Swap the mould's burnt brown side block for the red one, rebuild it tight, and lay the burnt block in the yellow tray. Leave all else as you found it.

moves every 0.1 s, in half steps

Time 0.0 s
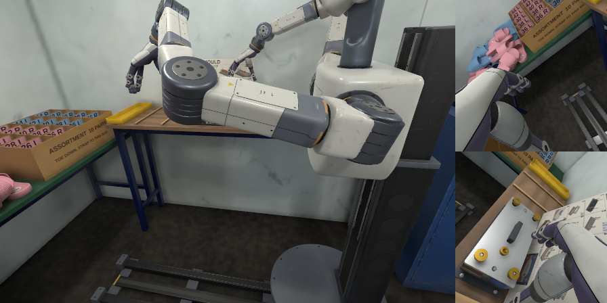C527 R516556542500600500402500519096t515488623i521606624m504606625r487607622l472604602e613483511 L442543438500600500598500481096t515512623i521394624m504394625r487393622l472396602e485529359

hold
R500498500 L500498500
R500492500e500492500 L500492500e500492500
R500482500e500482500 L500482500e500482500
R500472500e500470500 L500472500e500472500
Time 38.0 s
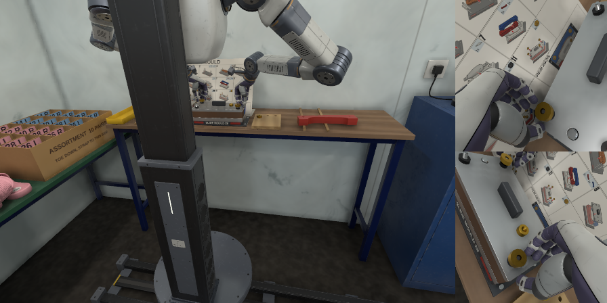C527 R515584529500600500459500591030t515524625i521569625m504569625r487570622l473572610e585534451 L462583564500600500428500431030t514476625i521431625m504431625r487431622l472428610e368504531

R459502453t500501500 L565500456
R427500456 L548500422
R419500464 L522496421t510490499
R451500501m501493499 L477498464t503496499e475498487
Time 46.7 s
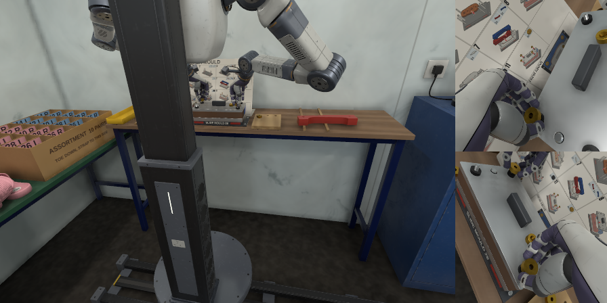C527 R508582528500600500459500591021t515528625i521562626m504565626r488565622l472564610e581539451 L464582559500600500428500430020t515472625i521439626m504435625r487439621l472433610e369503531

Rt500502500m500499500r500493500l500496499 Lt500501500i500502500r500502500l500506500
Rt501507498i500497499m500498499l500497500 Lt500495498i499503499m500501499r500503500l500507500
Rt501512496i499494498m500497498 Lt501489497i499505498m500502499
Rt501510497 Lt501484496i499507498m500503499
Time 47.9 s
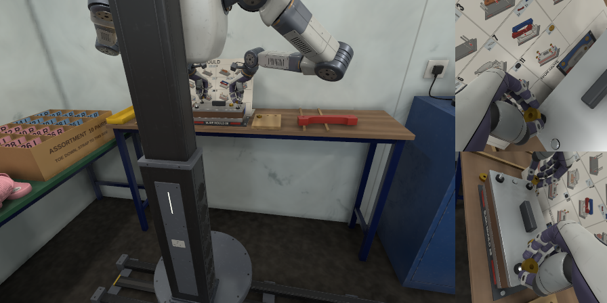C527 R509578527500600500436500577018t515530624i522561625m504565626r488557622l472559609e587531455 L464578559500600500451500413017t515470624i521440625m504435625r487443621l472441610e371508531

R542480490499520502500e527472474 L469478497500496500500e473478492
R564494483499532502500 L444488495500492500500e454480479
R574498482500538500500 L428496493500490500500
R571504481500540500500 L426514492500488500500
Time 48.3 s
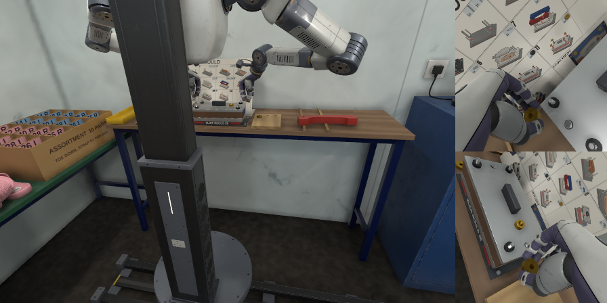C527 R522576524500600500454500589018t515530624i522561626m504565626r488557622l472559609e593525447 L453576558500600500456500410017t515470624i521440625m504435625r487443621l472441610e363505527

R563514485500540500500 L434538493500486500500
R549530488500540500500 L455560496500486500500
R537546492500540500500 L477574500499486502500
R523560496498540499500 L494580500499486502500e520542497
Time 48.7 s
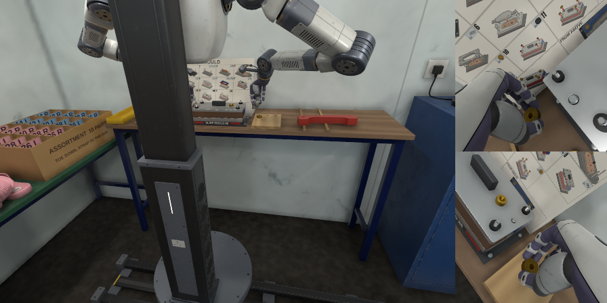C527 R531583522499600500480500598018t515530624i522561626m504565626r488557622l472559609e594524438 L445588557500600500465500406017t515470624i521440625m504435625r487443621l472441610e358509521

R511572498499540497500 L500580500500488500500e526542499
R502574501501538498500 L500572500500490500500e524538498
R498568499501534498500 L500560500500492500500e520534497
R498556499500526500500 L501546498500494500500e516526497
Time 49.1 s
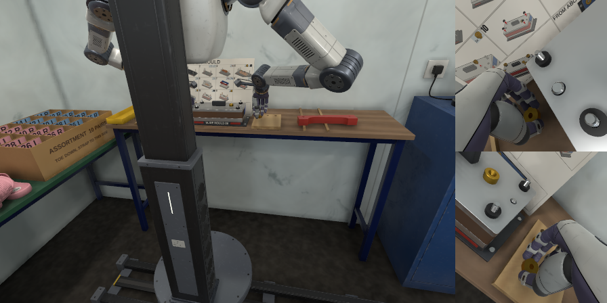C527 R532597522500600500505500600018t515530624i522561626m504565626r488557622l472559609e585535434 L445602557500600500471500404017t515470624i521440625m504435625r487443621l472441610e363516521

R500544500500516500500 L501532498
R500528500500508500500 L500520500
hold
Lt500487496
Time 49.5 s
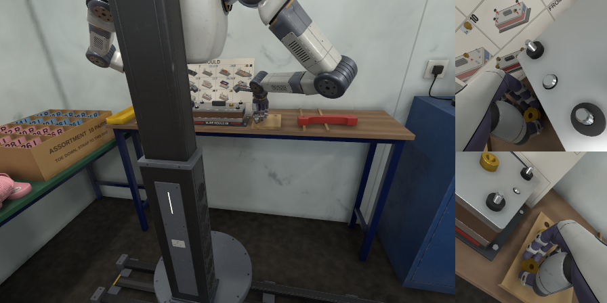C527 R532602522500600500511500599018t515530624i522561626m504565626r488557622l472559609e581539433 L445606557500600500472500404017t515470624i521440625m504435625r487443621l472441610e365519521

hold
R500500500
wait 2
R502500501
L499498502
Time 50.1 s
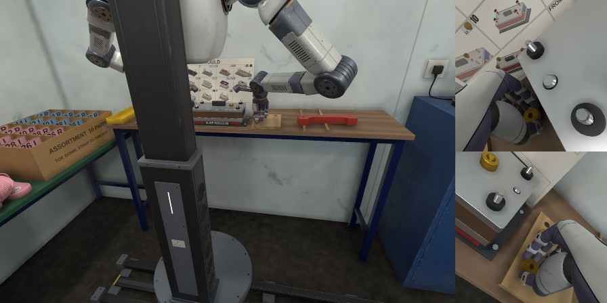C527 R532602522500600500510500599018t515530624i522561626m504565626r488557622l472559609e581539433 L445606557500600500472500404017t515470624i521440625m504435626r487443621l472441610e365519521

R501500503
hold
hold
hold
Rt501510497i499494498m500495498 Lt500491497i500506498m500505498
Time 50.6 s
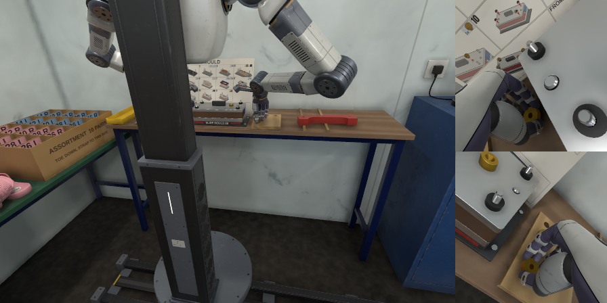C527 R532602522500600500510500599018t515530624i522561626m504565626r488557622l472559609e581539433 L445605558500600500472500404017t515470624i521440625m504435626r487443621l472441610e365519521

Rt500503499i500498499m500498499 Lt500497499i500502499m500502499
Rt500499500i500501500m500501500r500501500l500501500 Lt500501500i500499500m500499500r500499500l500499500
Rt500497500i500503500m500504500r500504500l500504500 Lt500503500i500496500m500496500r500496500l500496500
Rt500496500i500505500m500505500r500506500l500506500 Lt500504500i500495500m500495500r500494500l500494500
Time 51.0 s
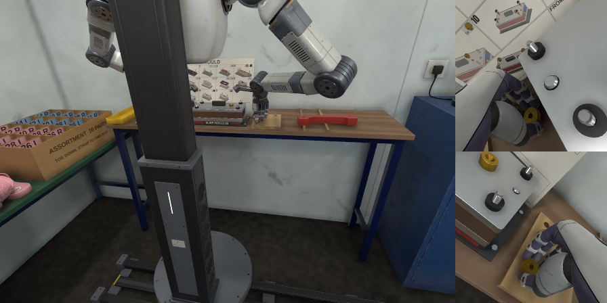C527 R532602522500600500510500599022t515528625i522563626m504567626r488558622l472560609e581539433 L445605557500600500472500404021t515472624i521438625m504433626r487442621l472440610e365519521

Rt500492500i500511500m500508500r500511500l500512500 Lt500507500i500489500m500492500r500488500l499486500
Rt500495500i500508500m500504500r500512500l500511500 Lt500505500i500492500m500496500r500488500l500488500
Rm500501500l500508500 Lm500499500
Rr500504500
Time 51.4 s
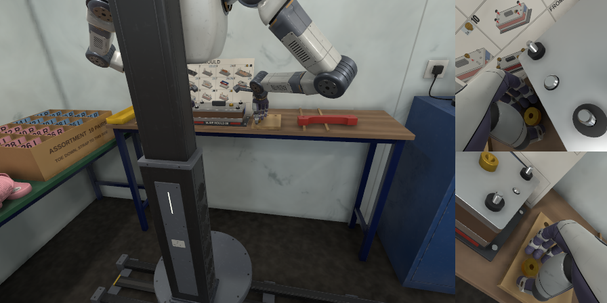C527 R532602522500600500510500599035t515522625i522572625m504573626r487572622l472573609e581539433 L445605557500600500472500404035t515478624i521429625m504427626r487428621l472426610e365519521

hold
R501496498 L500498500
R501478498 L500478500
R500456500 L500456500
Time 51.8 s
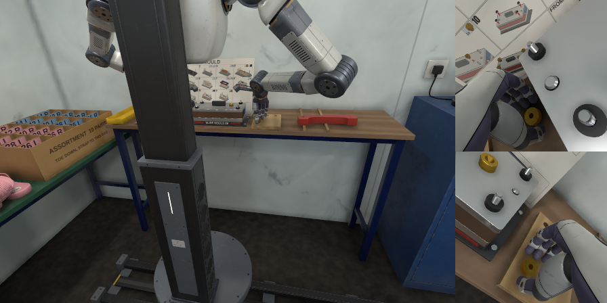C527 R532600522500600500511500599035t515521625i522572625m504572626r487572622l472574609e582539433 L445604557500600500472500404035t515478624i521428625m504428626r487427621l472426610e364518521

R501444503 L500444500
R502448501 L500450500
R500466500 L500466500
hold
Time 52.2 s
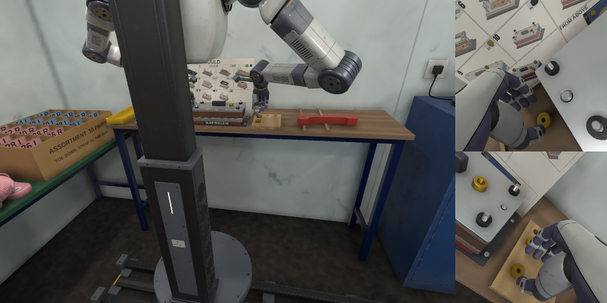C527 R532591522500600500511500599035t515521625i522572625m504572626r487572622l472574609e584536434 L445594557500600500472500404035t515478624i521428625m504428626r487427621l472426610e361514521

hold
hold
hold
Lt500503501i499495501m500504498r500501500
Lt500514502i498484502m501517487r501512495l501506499
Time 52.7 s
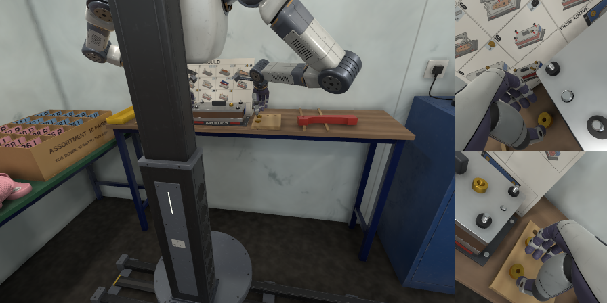C527 R532590522500600500510500599035t515521625i522572625m504572626r487572622l472574609e584536434 L445594557500600500472500404038t514481625i521425626m504431624r487428621l472426610e361514521

Lt500525501i496473500m501526469r502529476l504522490
Lt500528498i495473497m502523460r502530456l507535469
Lt501520497m501510469r502516458l505526459
Lm501501483r501504475l502510464
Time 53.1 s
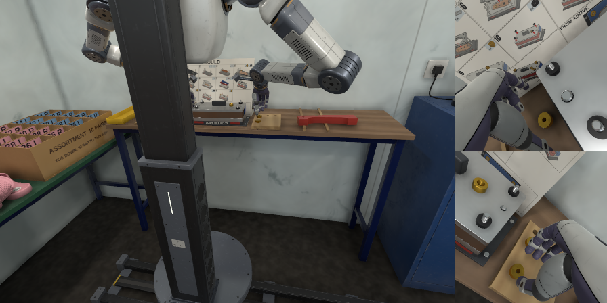C527 R532590522500600500510500599035t515521625i522572625m504572626r487572622l472574609e584536434 L445594557500600500472500404069t515510624i515395624m506457581r490460574l479462572e361514521

Lm500500492l500501484
Lm500500495l501500496
Lr500499495l500500497
Rt500497501i499505501m500496498r500499500
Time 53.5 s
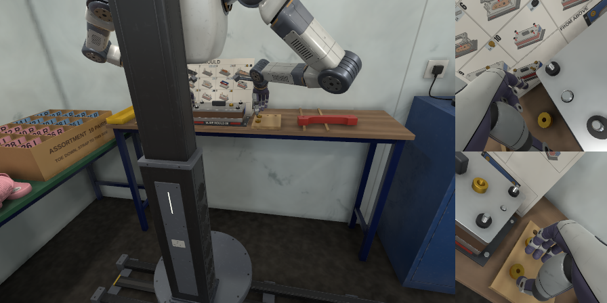C527 R532590522500600500510500599036t515521625i521573626m504572626r487572622l472574609e584536434 L445594557500600500472500404072t516512623i515395624m506456574r490460568l479461561e361514521

Rt500487502i497516502m501483486r501487493l501495499 Lr500500498l500500498
Rt500475500i495526500m501474469r502471475l504478490 Lr500500499l500500499
Rt501472498i495526497m502478461r502470455l507465469
Rt501480497m501490470r502485459l505474458
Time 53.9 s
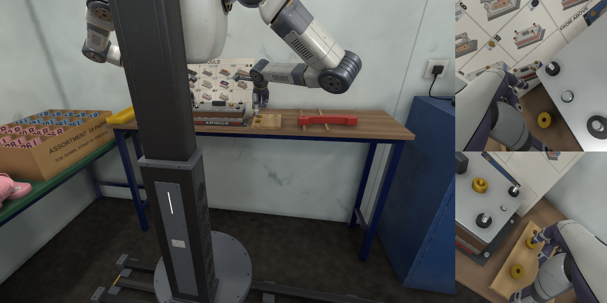C527 R532590522500600500510500599063t515494625i516602625m506544588r490540585l478542588e584536434 L445594557500600500472500404072t516512623i515395624m506456574r490460566l478461560e361514521

Rm501497484r501497473l502491466
Rm500498493l500500482
Rm500500495r500500495
Rt500499500m500501496l500500497
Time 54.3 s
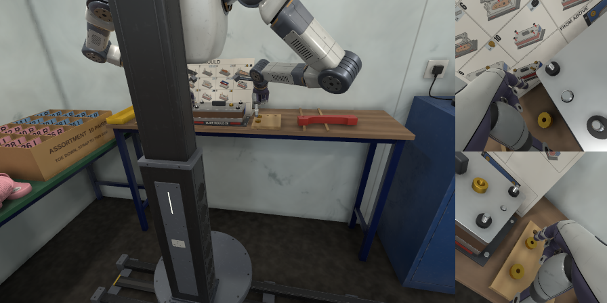C527 R532590522500600500510500599070t515488623i515605624m506543576r490540567l479539561e584536434 L445594557500600500472500404072t516512623i515395624m506456574r490460566l478461560e361514521

hold
R500496500t500510501i500490501 L500496500t500484501i500515501
R500490500500498500500t500513501i500489501 L500490500t500483500i500517499e500488506
R500480500498496499500t500514501i500487499 L501482503500502500500t500486497i500514495e497484508
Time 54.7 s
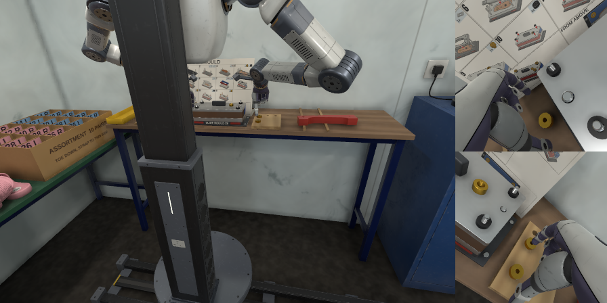C527 R532589522500600500510500600057t515497624i515594625m506544574r490540566l478539560e585536434 L445593557500600500472500404049t516497624i515411624m506456574r490460566l478461560e361513521

R501474503498496499500i500487489 L501476503497504501500t500490492i501514483
R498468506498494499500i501486483 L500472500497506503500t500489484i501511485
R494462511496492501500t500501497i501489485e512484526 L500466500497508501500t500490486i501510490
R489462517494490500500t500505493i501490493 L501462496496508501500t501490491i501508498
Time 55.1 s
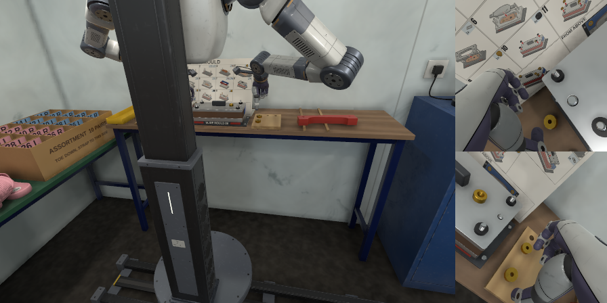C527 R531583523500600497505503600040t516505624i516577608m506544574r490540566l478539560e587534437 L445587557499600498468498405028t516484608i516425608m506456574r490460566l478461560e360510523

R483468528494488500500t501511485i500497499 L504458495495510502500t501491497i501505500
R476480536494488500500t500510484i500495500 L511460487495512502500t500495499i500503500
R472490543494490500500t500509489 L516466478493512502500
R471498545496490501500t500509496 L522478468492512504500
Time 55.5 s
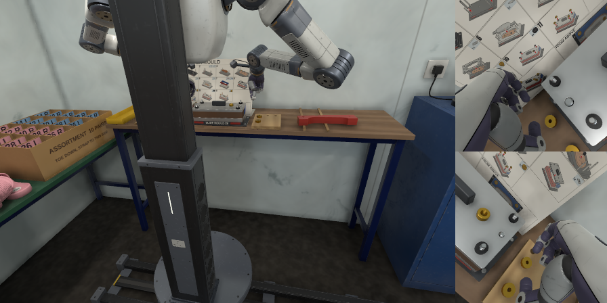C527 R527579531501600493498507600024t516518607i517571608m506544574r490540566l478539560e584536447 L447580554497600494461493408019t516477606i517430608m506456574r490460566l478461560e359505524

R471502545496492501500t500501499i501497499m500500499r500500499l501500499 L526490463494510504500t500499500
R471502545496492501500t500500499i500499500m501500500r500501500 L529498462495510502500t501499500
R470502547496492501500t501502499m501500500r500500501 L530502460496510501500t500501500i500502499
R472502547496490499500m500500501r500500501 L529504462495510502500t501500500i500500499
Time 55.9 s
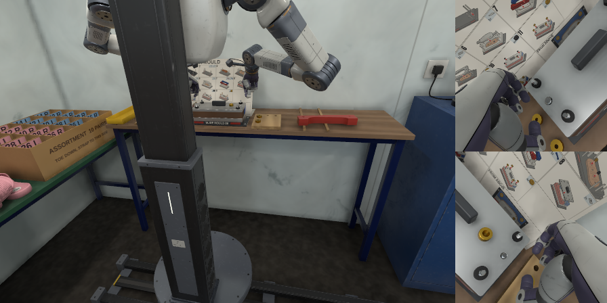C527 R521579539501599490492510599020t517521606i517569608m507544574r490540566l479539559e579539457 L453579546495599491454490412018t517477606i517431607m506456574r490460566l478461560e362506526

R470502547496490499500t500499500m499500500 L530504460495510502500e524508515
R472504543496490501500t500502500 L526508463495508502500t500499500i500499500e524506515
R475510540496492501500 L522518470496508501500
R480520533496494501500 L516526478
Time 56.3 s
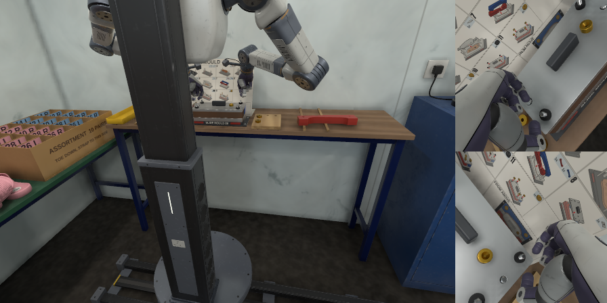C527 R516581548502599487485513598018t517523606i517569608m506543574r490540566l479539559e573541467 L458581539493599488450486415018t517476606i517430607m506456574r490460566l478461560e367508528

R486530521 L509532488
R495534509 L502532494
R499532502 L500528500
R500526500 L500522500
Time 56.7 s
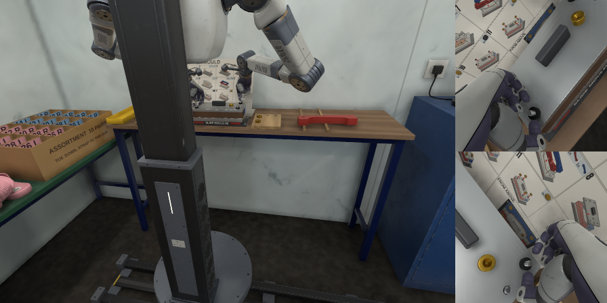C527 R515587550502599486485514598017t517524606i517569608m506543574r490540566l479539559e570542469 L458587538493599488449486415018t517476606i517430607m506456574r490460566l478461560e369512527

R500522500 L500516500
R500518500 L500516500
R500514500 L500514500
R498512499i500501500 L500510500
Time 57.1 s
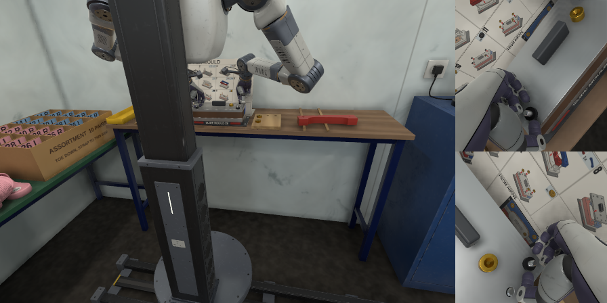C527 R515590550502599487485513598017t517524606i517568607m506543574r490540567l479539559e569543468 L458590538493599489449487415017t517476606i517431606m506456574r490460566l478461560e369513527

R499512497 Li500499502
Ri499502502
hold
Ri499503503 Li499498503
hold
Rt501506500i500497502 Lt500494500i500504502
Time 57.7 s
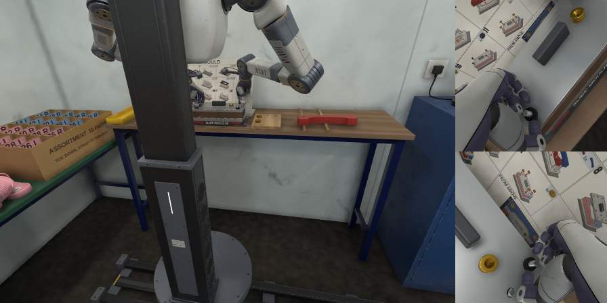C527 R514590550502599487485513598016t517524606i517568606m506543574r490540567l479539559e569543468 L459590538494599489449488415017t517476606i517432607m506456574r490460566l478461560e369514527

R501510498i500499502 Lt500493500i500501501
Rt500503499i500498500m500500498r500500498l500500499 L498510499t500497499i500502500m500500498r500500499l500499499
Rt500502499i500497500m500500497r500500497l500500497 Lt501498498i501503499m500500497r500500497l501500497
Rt500501499i500498500m500500497r500500497 Lt500499499i500503500m500500497l501499497
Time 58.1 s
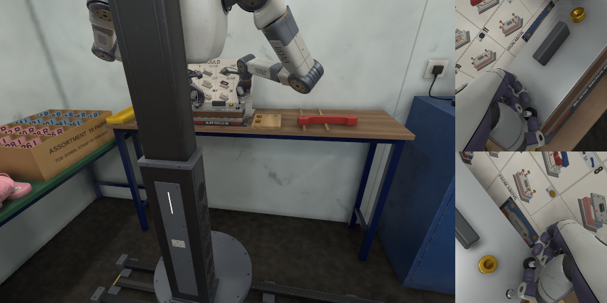C527 R514590550502599487485513598010t517529606i518566605m506543572r490540564l479539557e569544468 L459590539494599489449487415010t517471605i518435605m506456572r490460564l479461558e369514527

Ri500498501m500500497r500500497l500500498 Lm500500497r500500497
Rt500502500i500498501m501500497r500500497l500500498 Lt500498500i500502501m500500497r500500497l500500498
Rt500502500m501500497r500500497l500500498 Lt500497500i500502501m500500497r500500497l500500498
Ri500498501m500500497r500500497l500501498 Li500502501m500500497r500500497l500500498
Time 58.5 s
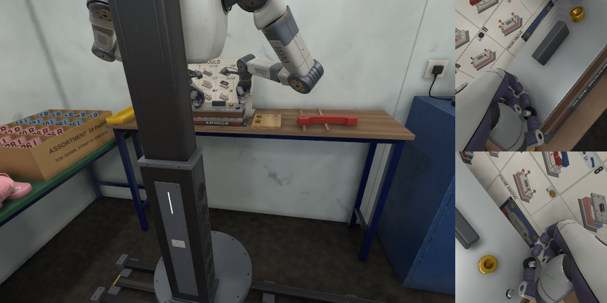C527 R514590550502599487485513598009t517530606i518564605m507544568r490540561l479539555e569544468 L459590538494599489449487415008t517470606i518438605m506456568r490460560l479460555e369514527

Rt500503499i500498501m500500497r500501498 Lt501496499i500502501m500500497l500499498
Ri500497501r500501498l500501498 Lt501496499i500502501m500500497r500499498l500499498
Rt500503499m500501498r500501498 Lt501496499i500502501m500500497r500499498l500499498
Rt501504499i500497501m500501498r500501498l500501498 Lm500499498l500499498
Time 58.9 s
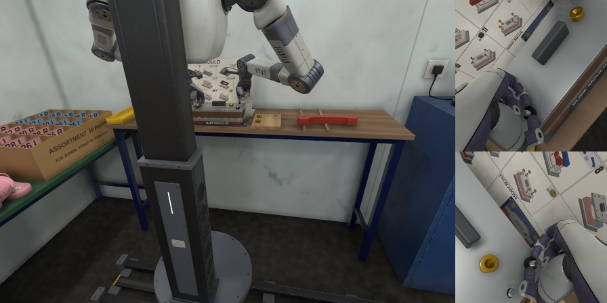C527 R514590550502599487485513598006t517531605i518561605m507544565r490541558l479541552e569544468 L458590538494599489449487415006t518469606i518439606m506456564r490459557l479459552e369514527

Rt501504499m500501498 Lm500499498r499499499
R503506499i500498501r500501498 L497504501t500495498i500503500r499499499
R503494499t501504499 L497492501r500499499
R503478499m500500499r499501499 L497478501
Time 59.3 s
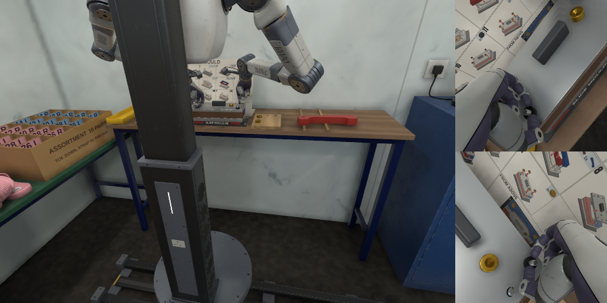C527 R515589550502599486485514598006t518532606i518562607m507545563r490542556l479541551e569543468 L458589538493599488449487415006t518468606i518439607m506455563r490458556l479459551e369514527

R500464500t500505498i500496499 L499466502
R503458499i501496498 L497460501i501504498r500499499e495474509
R525464490500502500500 L480462503499498502500
R554472481500506500500i501495498 L455470507499494502500
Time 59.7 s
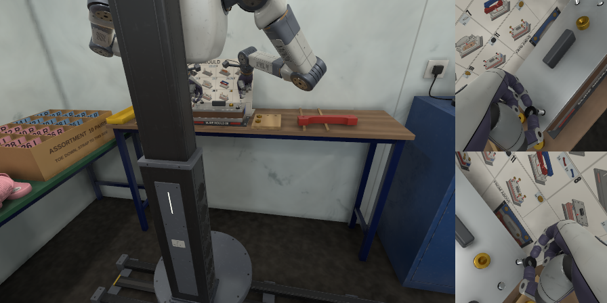C527 R518582549502599486486514598006t517532606i518562607m507545563r489543556l478542551e572541468 L456582539493599488450486414006t518468606i518439607m506455563r490457556l479459551e367509528

R586484469500512500500 L424482511500490500500
R604494461500514500500e566462437 L400496511500486500500
R611504457500516500500e566456428 L394520510500482500500
R606516460500516500500e557456431 L407546511498482499500
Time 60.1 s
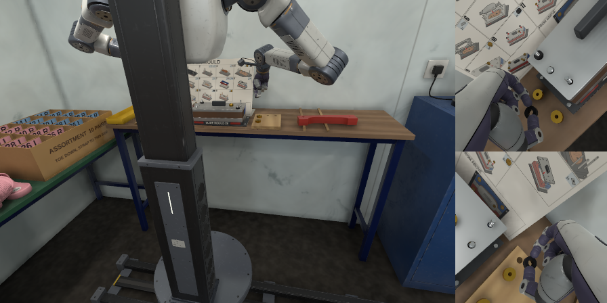C527 R538581541500599487496513599006t517532606i518561607m507545563r489543556l478542551e584535456 L437583541494599488459486410006t518468606i518439607m506455563r490457556l479459551e353504518

R586550469498518499500e530480441 L439578510500482500500
R556584482498518499500e502506458 L473600505500482500500
R529604491498516499500 L493606502500484500500
R510600497500514500500 L499596502500486500500
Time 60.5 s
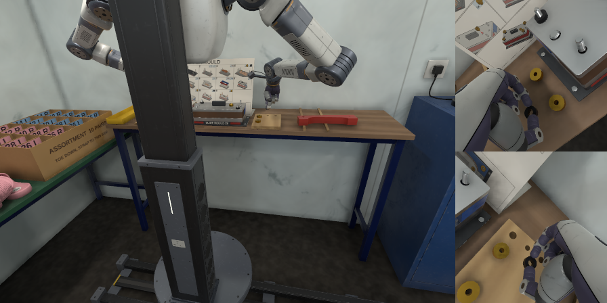C527 R548597538499599485507515599006t517532606i518561607m507545563r489543556l478542551e586534447 L431601542496599486470486406006t518468606i518439607m506455563r490457556l479459551e352510514

R500578500 L500572500e526538505
R498552499501506498500 L501548498502496501500
R500526500 L500524500
hold
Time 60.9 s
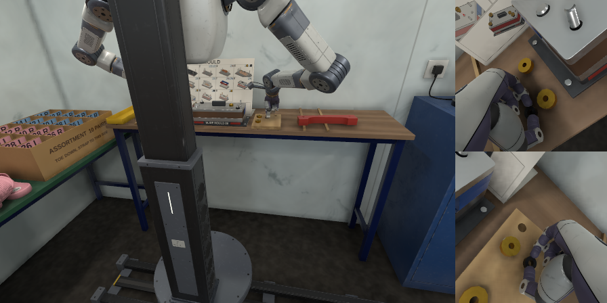C527 R548606538499599486511514598006t517532606i518561607m507545563r489543556l478542551e582539447 L431610542496599487473486405006t518468606i518439607m506455563r490457556l479459551e355516515

hold
hold
Rt500502499i500497499 Lt500498499i500503499
Rt500500499i500499500 Lt501500500i500501500
Rt500498500i500502500 Lt500502500i500498500
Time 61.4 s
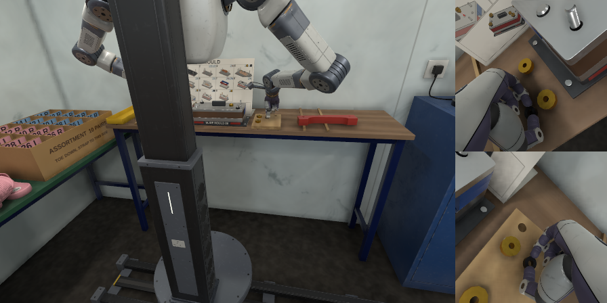C527 R548606538499599486511514598006t517532606i518561607m507545563r489543556l478542551e582539447 L431610542496599487473486405006t518468607i518439607m506455563r490457556l479459551e355516515

Rt500495501i500505500 Lt500505501i500495500
Rt499494500i499507500m500499503r500499502l500499501 Lt499506500i499494500m500501503r500501502l500501502
Rt500496500i499507501m500499507r501497503l500499504 Lm500501506r500503503l500501504
Ri499505501m500498507r500498506l500499503 Lm500500506r500502506l500501503
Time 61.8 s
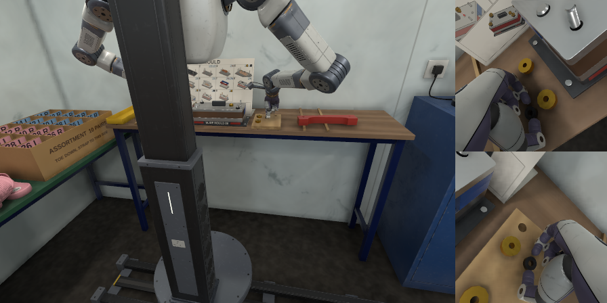C527 R548606538499599486511514598014t517526606i518567607m507544566r490541558l478541553e582539447 L431610542496599487473486405014t517474607i517433607m506456566r490458558l479459553e355516515

Ri499504501m500500506r500499504l501499505 Li500499501m500500506r500501504l500501505
R500490500500498500500t500498500i499505501m500500505 L500490500t500502500i500497501m500500506
R500470500500496500500i499505501r500500502l501499504 L500468500498504499500r500500502l501501504
R499440502500494500500i500501500r500500502l500500502 L500438500500508500500r500500502l500500502
